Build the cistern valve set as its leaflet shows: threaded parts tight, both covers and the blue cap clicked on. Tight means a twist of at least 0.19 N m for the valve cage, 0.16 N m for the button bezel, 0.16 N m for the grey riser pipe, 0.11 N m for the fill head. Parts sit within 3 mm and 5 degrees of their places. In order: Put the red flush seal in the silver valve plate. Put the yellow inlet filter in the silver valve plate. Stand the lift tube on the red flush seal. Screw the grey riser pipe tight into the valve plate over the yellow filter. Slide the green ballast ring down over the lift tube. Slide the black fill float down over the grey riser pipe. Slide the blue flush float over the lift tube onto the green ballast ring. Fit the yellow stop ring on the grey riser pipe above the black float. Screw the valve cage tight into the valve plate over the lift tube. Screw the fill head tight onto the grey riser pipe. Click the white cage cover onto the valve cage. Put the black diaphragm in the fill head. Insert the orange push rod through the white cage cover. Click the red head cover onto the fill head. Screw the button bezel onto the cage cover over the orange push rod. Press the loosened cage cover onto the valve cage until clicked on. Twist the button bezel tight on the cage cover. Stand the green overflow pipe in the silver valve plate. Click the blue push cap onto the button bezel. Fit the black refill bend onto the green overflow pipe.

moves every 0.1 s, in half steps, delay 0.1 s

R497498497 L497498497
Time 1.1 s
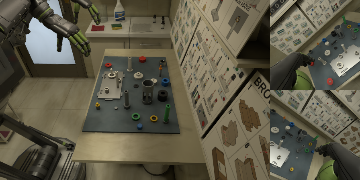C542 R440586400500600501599500489096t515488623i521606624m504606625r487607622l472604602e405554328 L436590478499600500401500510096t515512623i521394624m504394625r487393622l472396602e356572523

R497504497 L497502497
R497518497e500518503 L497516497e502522501
R498534499e500536503 L498534499e500538500
R498546499e500546503 L498546499e502550501
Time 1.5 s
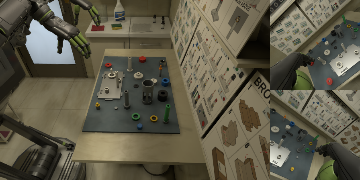C542 R440591400500600501599500489096t515488623i521606624m504606625r487607622l472604602e405558328 L436594478499600500401499510096t515512623i521394624m504394625r487393622l472396602e356576523

R497548497e502546501 L497548497e502554504
R497542497e502544501 L497542497e502548501
R497534497e500540503 L497534497e500540500
R497524497e496532505 L497522497e497528497
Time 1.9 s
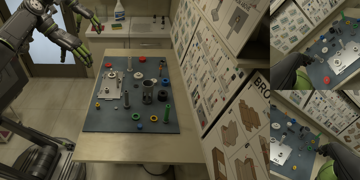C542 R440600400500600501599500489096t515488623i521606624m504606625r487607622l472604602e405568327 L436604478499600500401499510096t515512623i521394624m504394625r487393622l472396602e356586523

Re496516505
L498498499
hold
hold
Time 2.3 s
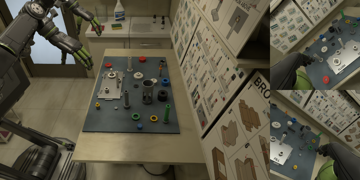C542 R440601400500600501599500489096t515488623i521606624m504606625r487607622l472604602e405570328 L436605478499600500401499510096t515512623i521394624m504394625r487393622l472396602e356587522

hold
hold
Lr500504501
Li501500500m501500500r500524499l501512505
Li502500500m502500500r501558481l505543504
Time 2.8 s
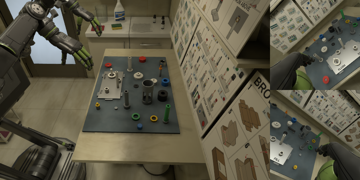C542 R440602400500600501599500489096t515488623i521606624m504606625r487607622l472604602e405570328 L436605478499600500401499510096t515512623i521394624m504394625r487395622l472396602e356587523

Lr502560455l507563481
Li502500500r502540450l506551455
Ll502523457
Lr501502488l500503475
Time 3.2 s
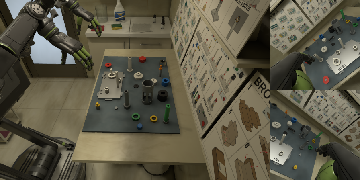C542 R440602400500600501599500489096t515488623i521606624m504606625r487607622l472604602e405570328 L436605478499600500401499510096t515512623i523395624m506394625r489459583l478459587e356587523

Ll500500494
Lr501499495l501500496
hold
L497500500499502502500
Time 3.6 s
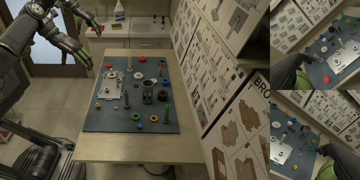C542 R440602400500600501599500489096t515488623i521606624m504606625r487607622l472604602e405570328 L436605478499600500401499510096t515512623i524395624m506394625r490460568l479462561e356587523

L496504505
L497508507497504503500e496514505
L495510509496506505500e493514505
L494512511496508505500e495520506
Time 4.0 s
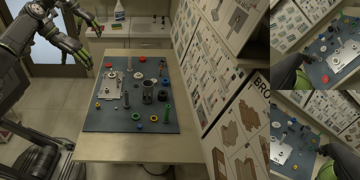C542 R440602400500600501599500489096t515488623i521606624m504606625r487607622l472604602e405570328 L435607479498600498401498512096t515512623i524395624m506394625r490460566l479461560e356589523

L494516511493510505500e497526507
L495518509492512507500e499528507
L497520507492514507500e502530507
L497524507492518507500e503530505
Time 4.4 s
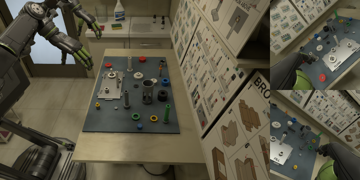C542 R440602400500600501599500489096t515488623i521606624m504606625r487607622l472604602e405570328 L434611482493599493402494521096t515512623i524395624m506394625r490460566l479461560e355596525

L497524503491522505500e509534505
L500526497489524504500
L501528493489526504500e512536504
L503528487489528504500e519534502
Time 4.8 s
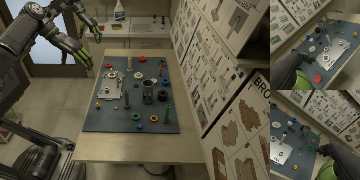C542 R440602400500600501599500489096t515488623i521606624m504606625r487607622l472604602e405570328 L434617482487598487408493538096t515512623i524395624m506394625r490460566l479461560e358603526

L505526481487532503500e526530500
L506524477489534501500e528528497
L510522472490536500500e532528495
Re502496504 L511520468490538497500e536520493
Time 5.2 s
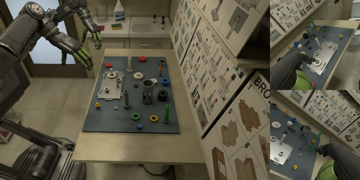C542 R440602400500600501599500489096t515488623i521606624m504606625r487607622l472604602e405570328 L435624478481597482420496560096t515512623i524395624m506394625r490460566l479461560e364610525

Re499500504 L512518463491540495500e538512492
Re498502506 L511512460492540494500e542508490
Re499500504 L511508460493540492500e543500488
Re500500503 L511506460493540492500e543494485
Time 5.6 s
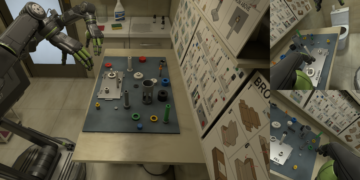C542 R440602400500600501599500489096t515488623i521606624m504606625r487607622l472604602e405570328 L438627470479596482443503582096t515512623i524395624m506394625r490460566l479461560e373612523

Re500500503 L513502462496540492500e543488485
Re500500503 L513498462498538490500e541482484
Re500500503 L512496463499536489500e537476483
L509494469500534487500e535470482
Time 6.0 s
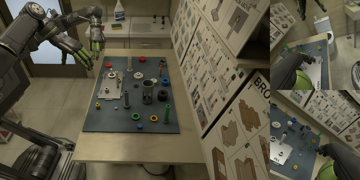C542 R440602400500600501599500489096t515488623i521606624m504606625r487607622l472604602e405570328 L442628462481597486470508595096t515512623i524395624m506394625r490460566l479461560e383608519

L510490475502530488500e528472484
L509488479503528490500e527466483
L509488482503526490500e521462484
L508484486503524490500e518464484
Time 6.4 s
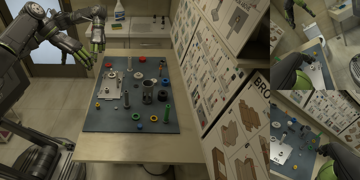C542 R440602400500600501599500489096t515488623i521606624m504606625r487607622l472604602e405570328 L444626457486599491494508599096t515512623i524395624m506394625r490460566l479461560e388600515

L508484491504520488500e511464486
L507484495504518488500e508462486
L507482498505516491500e506464487
L506482499503512493500e504468488
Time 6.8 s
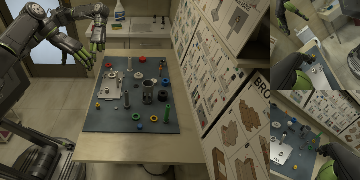C542 R440602400500600501599500489096t515488623i521606624m504606625r487607622l472604602e405570328 L447623456493600495510505599096t515512623i524395624m506394625r490460566l479461560e391592512

L504484501503510493500e503472490
L503486503505508494500e502478491
L502488501504506495500e501480493
L500490503504506495500e499484494
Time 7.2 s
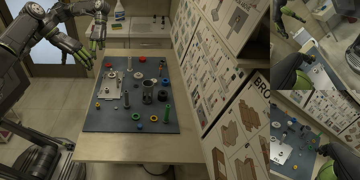C542 R440602400500600501599500489096t515488623i521606624m504606625r487607622l472604602e405570328 L449621457498600499517502599096t515512623i524395624m506394625r490460566l479461560e391587511

L499492502e498488496
L498494499501502498500
hold
hold
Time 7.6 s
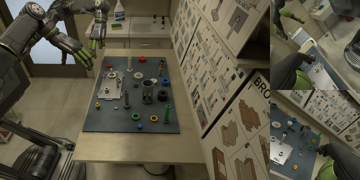C542 R440602400500600501599500489096t515488623i521606624m504606625r487607622l472604602e405570328 L449619457500600500520500598096t515512623i524395624m506394625r490460566l479461560e391585510

hold
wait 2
L494496498
hold
L497496497
